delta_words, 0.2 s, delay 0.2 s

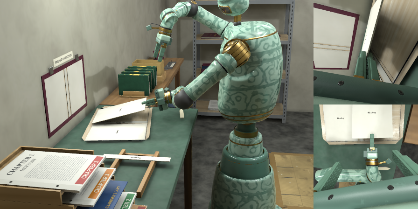R -6 409 2032, -30 95 -6, -18 0 98, 110. L -87 667 2049, -97 24 2, 24 97 -1, 2. Base. Camera 749, -1 31 95, 100 3 0

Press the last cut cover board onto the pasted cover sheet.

R away 1 L right 1 away 1 tipaway 0 close 1 B494439499
